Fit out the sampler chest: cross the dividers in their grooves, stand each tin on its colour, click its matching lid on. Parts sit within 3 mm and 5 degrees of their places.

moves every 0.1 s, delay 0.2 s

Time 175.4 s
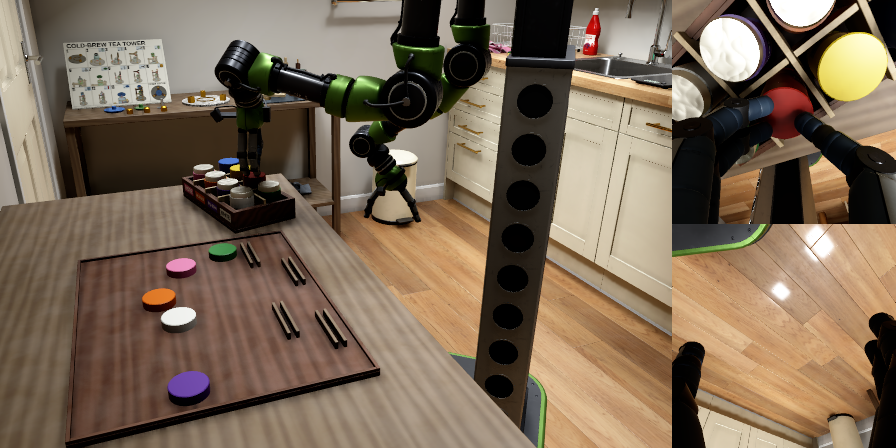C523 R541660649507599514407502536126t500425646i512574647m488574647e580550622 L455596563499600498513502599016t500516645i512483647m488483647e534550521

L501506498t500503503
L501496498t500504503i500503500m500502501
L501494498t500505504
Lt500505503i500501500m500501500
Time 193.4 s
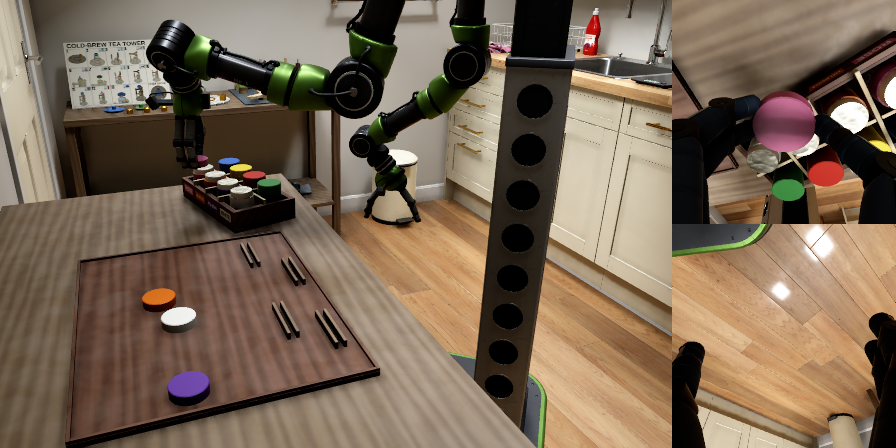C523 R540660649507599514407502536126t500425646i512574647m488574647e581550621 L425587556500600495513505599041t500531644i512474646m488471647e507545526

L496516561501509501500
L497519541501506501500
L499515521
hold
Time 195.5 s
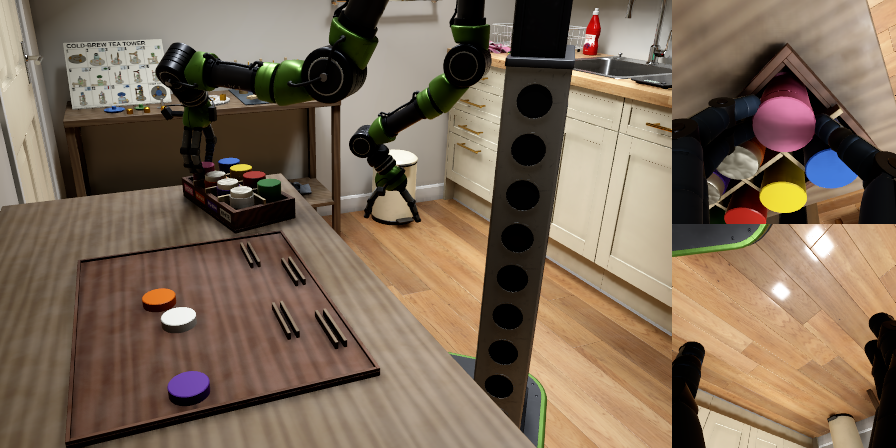C523 R540660650507599514407502536126t500425646i512574647m488574647e581550621 L423600580499600496525504597041t500531644i512474646m488471647e500541534

Lt500489498i500509498m500510498
L501501499t500501500i500501500m500501500
Lt500501500i500499500m500499500
L501500499t500502500i500497500m500497500
L501496500t500503500i500496500m500496500
L501491500
L502486499501500500500i500497500m500497500
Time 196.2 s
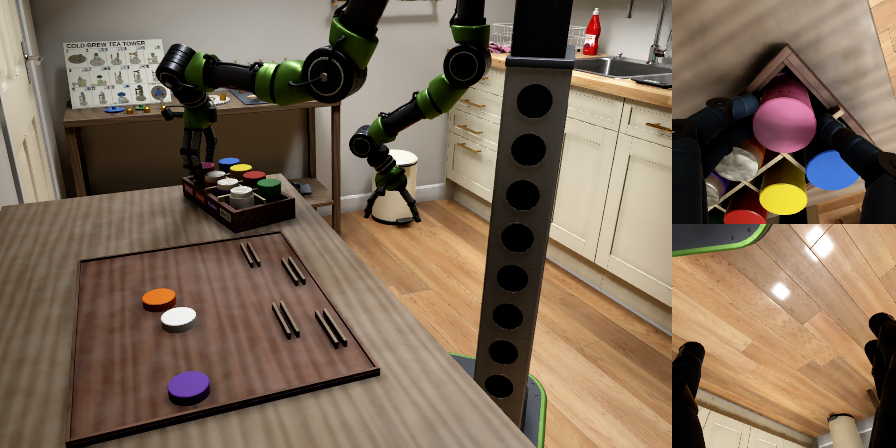C523 R540660650507599514407502536126t500425646i512574647m488574647e581550621 L423600580499600496525504597047t500534645i512471646m488469647e500541534

L504484499i500496500
L504488499501500499500t500500501m500498500
L502493499i500497500
hold
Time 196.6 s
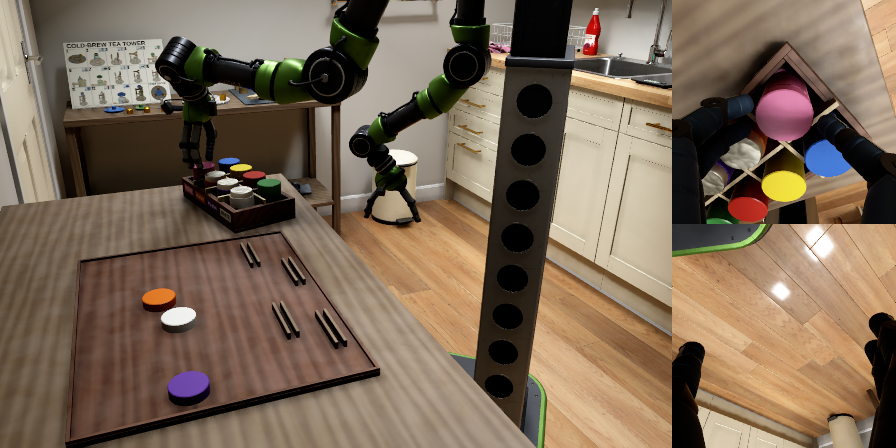C523 R540660650507599514407502536126t500425646i512574647m488574647e581550621 L423595580499600497525503597053t500536645i512467646m488466647e500542534

hold
hold
Lt500490500i500510500m500509500
Lt500482500i500517501m500518500
Li500517500m500518500
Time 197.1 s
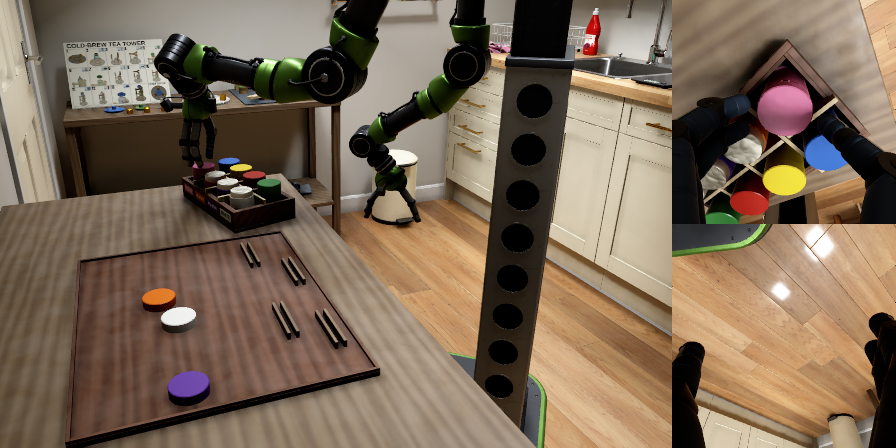C523 R540660650507599514407502536126t500425646i512574647m488574647e581550621 L423595580499600497525503597053t500536646i512465646m488465647e500542534

hold
hold
hold
hold
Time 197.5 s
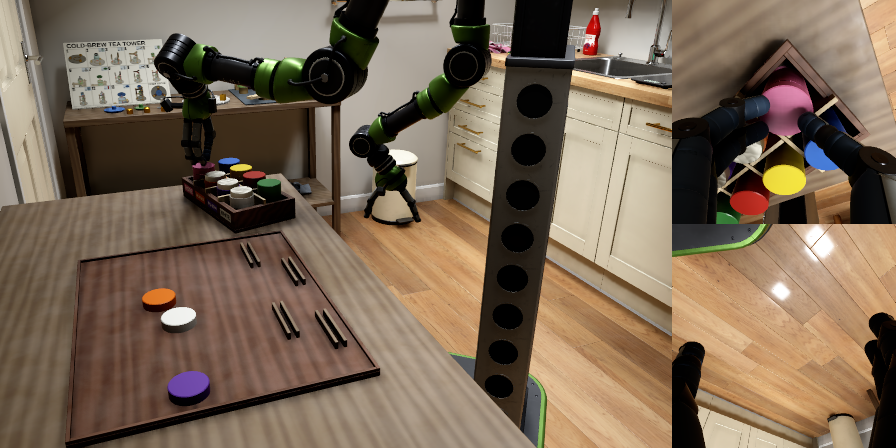C523 R540660650507599514407502536126t500425646i512574647m488574647e581550621 L423595580499600497525503597019t500518646i512482647m488483647e500542534

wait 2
L501505500
L502511500
L502516500
L502517499
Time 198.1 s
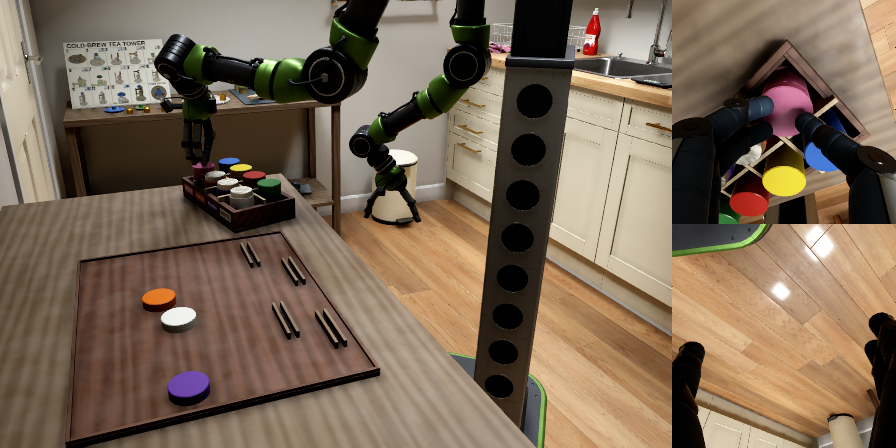C523 R540660650507599514407502536126t500425646i512574647m488574647e581550621 L423596580499600497525503597017t500517645i512483646m488484647e500542534

L501518499500500500500
L501515498t500502502
L502505498t500503503i500501501m500502501
L502495498t500504504m500503501
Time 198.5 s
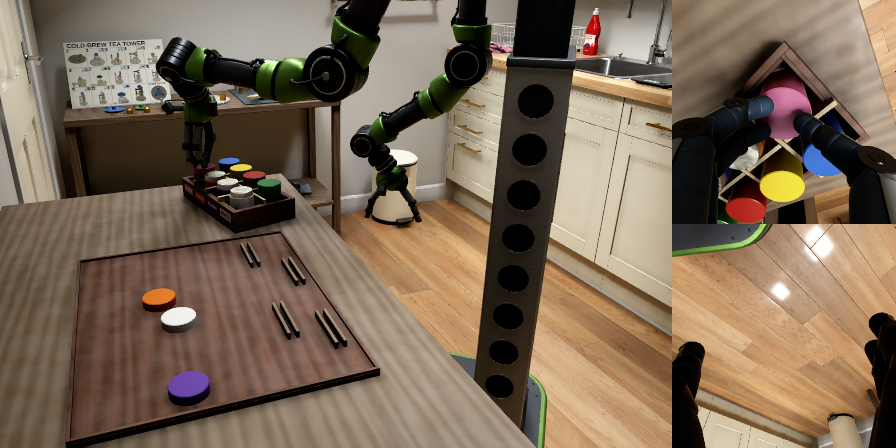C523 R541660649507599514407501536126t500425646i512574647m488574647e580550622 L423597580498600498526502597016t500516644i512483646m488483646e500541534

L502493498t500505504m500504501
Lt500506503m500502500
Lt500504501m500500499
Lt500500498m500498499
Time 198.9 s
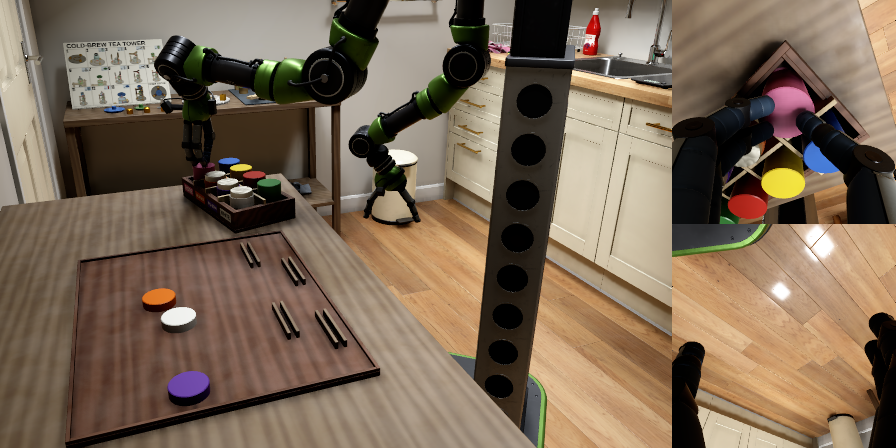C523 R540660650507599514407502536126t500425646i512574647m488574647e581550622 L423595580499600498526502597018t500520648i512484647m488486647e500542534

Lt500497497i500500499
L500498498i500498499m500497500
L500492490500497500500t500507498i500490499m500490500
L501485477500492500500t500516499i500481500m500482500
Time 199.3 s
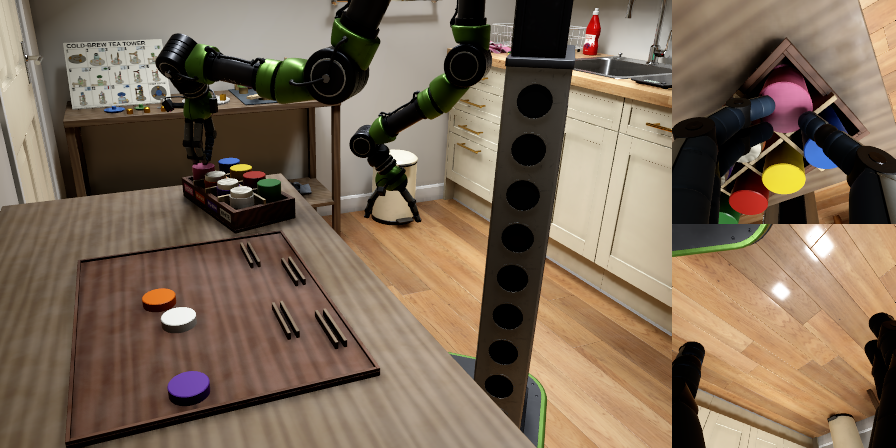C523 R541660649507599514407502536126t500425646i512574647m488574647e581550621 L424595580499600497526503597018t500519646i512484646m488484646e501542534

L503482457500485500500t500519500i500480500m500481500
L505483440500479500500t500513500m500486500
L506488427500474500500i500493500
L505492422500471500500
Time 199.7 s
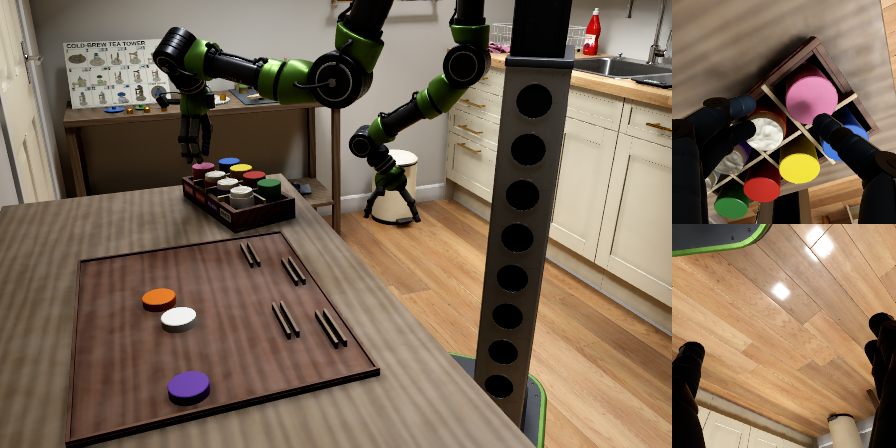C523 R540660650507599514407502536126t500425646i512574647m488574647e581550621 L424590568499600498511503599054t500536646i512465646m488466647e505544529

L505495421500469500500
L505497421499468500500
L505498420499467500500
L505499420499467500500
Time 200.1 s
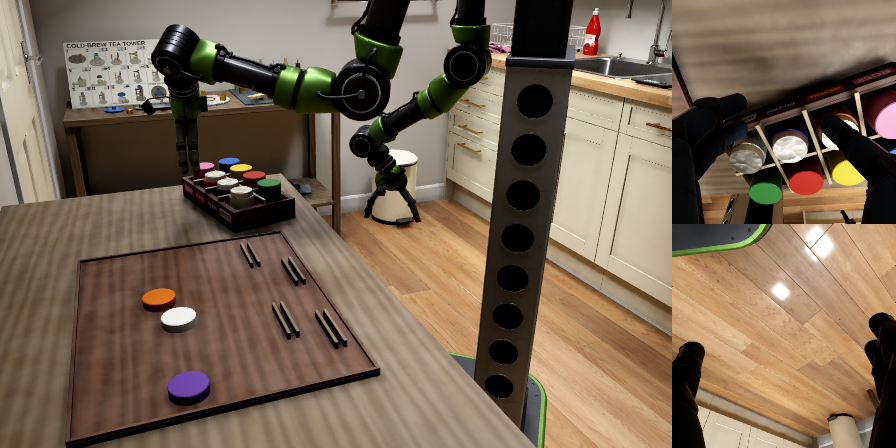C523 R540660649507599514407502536126t500425646i512574647m488574647e581550621 L425587541500600498476502597058t500538645i512463646m488463646e514547521

L506500420499467500500
L506499420499467500500
L506500420499467500500
L505500420499467500500
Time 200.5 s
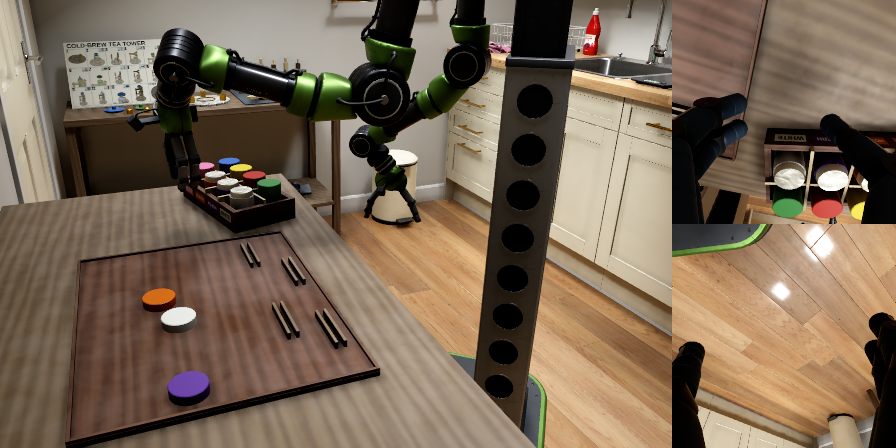C523 R540660649507599514407502536126t500425646i512574647m488574647e581550621 L427587513501600499440502580058t500538645i512463647m488463646e519548517

L504501420499468500500
L504503420499468499500
L505508421499469499500
L505515423498470500500
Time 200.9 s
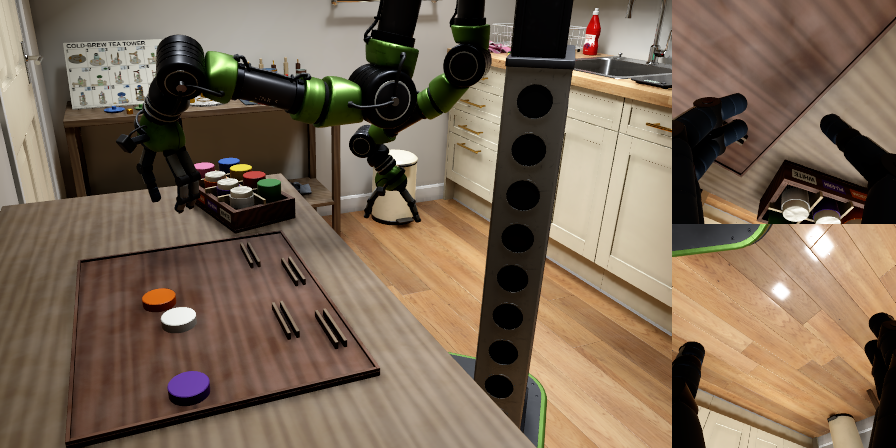C523 R540660649507599514407502536126t500425646i512574647m488574647e581550622 L428588489502600499417502555058t500538645i512463647m488463646e520548514

L505526430498474500500
L504535440499478500500
L503538459499485500500
L502534477
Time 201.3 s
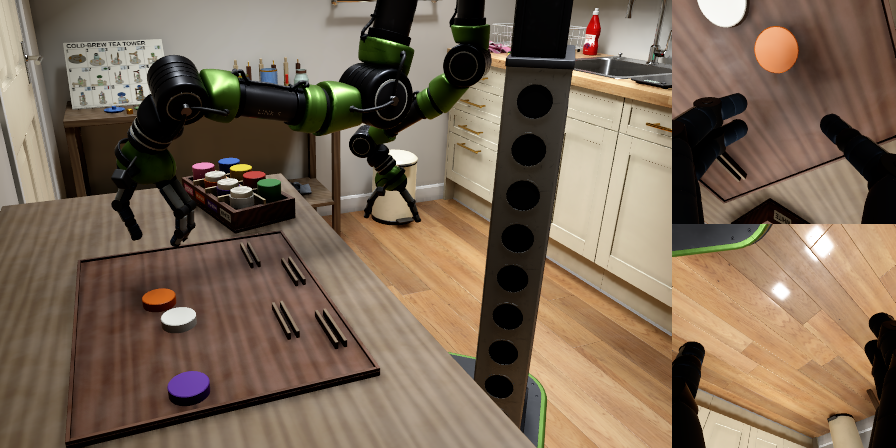C523 R540660649507599514407502536126t500425646i512574647m488574647e581550622 L429594463503600500403503524058t500538645i512463647m488463646e516547508

L501522491498497500500
L501511498
hold
hold
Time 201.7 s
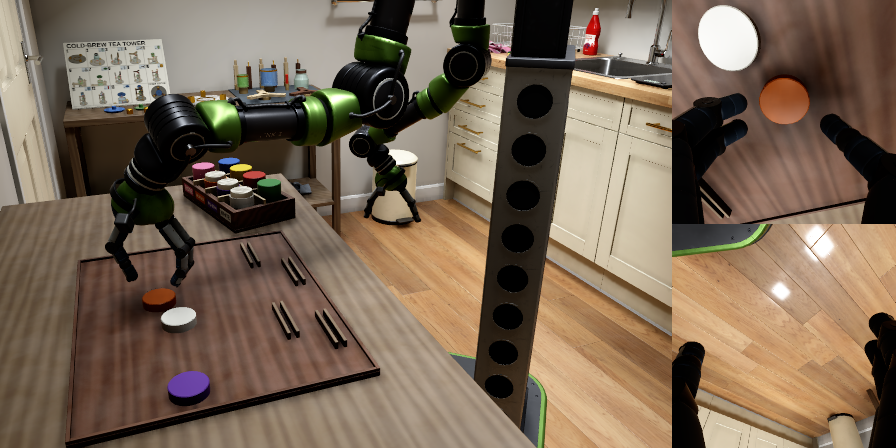C523 R540660649507599514407502536126t500425646i512574647m488574647e581550622 L430605455504600500401504513058t500538645i512463647m488463646e514546504

hold
L500510501
L500520501501500500500
L500525501
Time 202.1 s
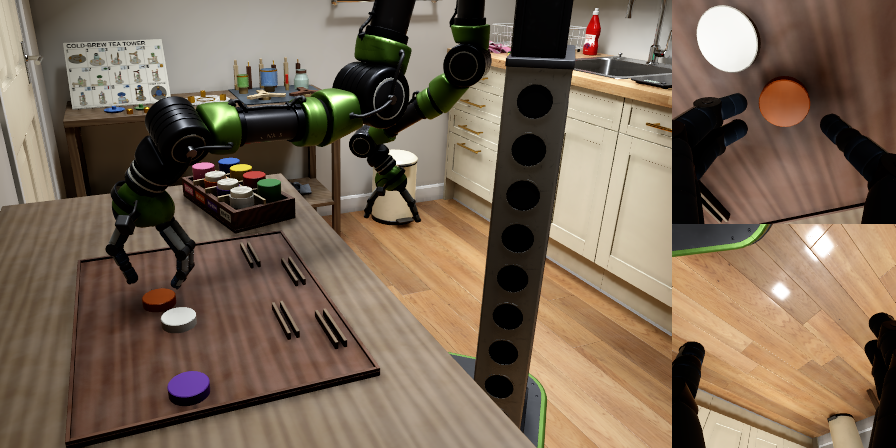C523 R540660649507599514407502536126t500425646i512574647m488574647e581550622 L429606455503600499401504513058t500538645i512463647m488463646e515546504

L500520500
L501512500
hold
hold
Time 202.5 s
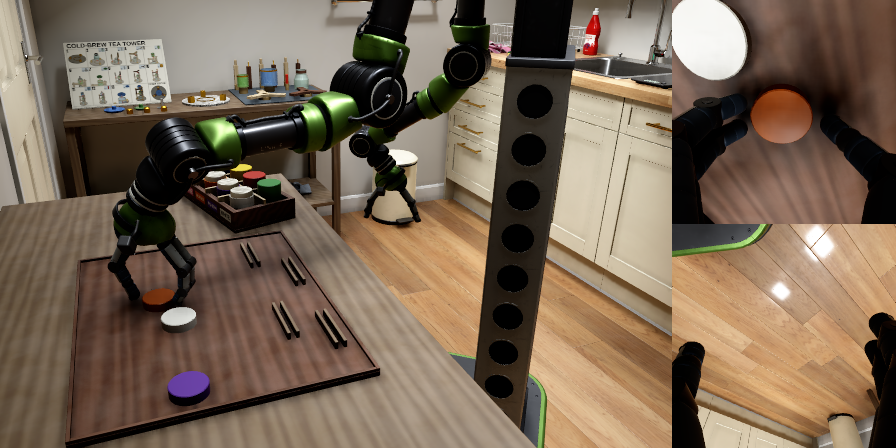C523 R540660649507599514407502536126t500425646i512574647m488574647e581550622 L429613455504600500401504513058t500538645i512463647m488463646e514546504

hold
L501500500
Lt500496500i500504500m500504500
Lt500493500i500506500m500506500
Lt500490499i500508499m500508499
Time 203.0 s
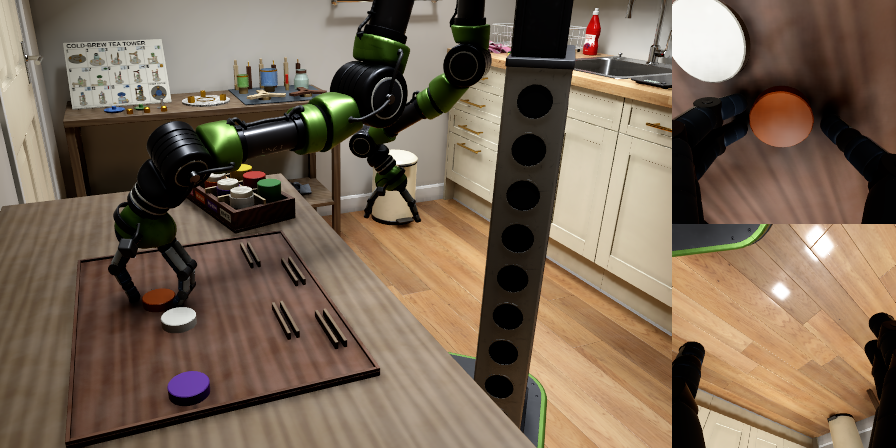C523 R540660649507599514407502536126t500425646i512574647m488574647e581550622 L429614455503600500401503513059t500538645i512463647m488463646e514546503

Lt500476493i500518496m500518496
Lt500463485i500529491m500529491
Lt500463483i500531490m500530490
L501496501t500466485m500531490
